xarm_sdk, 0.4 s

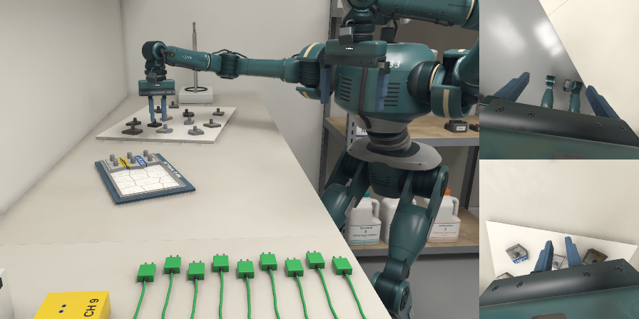R 437 -559 80, 5 5 -100, 84 -55 1, 24. L 481 129 226, 0 0 -100, 0 -100 0, 110. Base. Camera 1292 534 391, -72 -62 -31, -66 75 0
right.set_servo_cartesian([436.6, -558.6, 80.2, 179.4, -4.0, 56.7])
right.set_gripper_position(186)
left.set_servo_cartesian([480.6, 129.2, 225.6, 179.9, 0.0, 0.0])
left.set_gripper_position(850)
base.move(0.0, 0.0, 0.0)

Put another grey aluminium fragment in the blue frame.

right.set_servo_cartesian([376.6, -603.0, 70.9, 179.6, -0.3, 62.3])
left.set_servo_cartesian([480.6, 129.2, 225.7, 180.0, 0.0, 0.0])
base.move(-0.2, 0.1, 0.0)
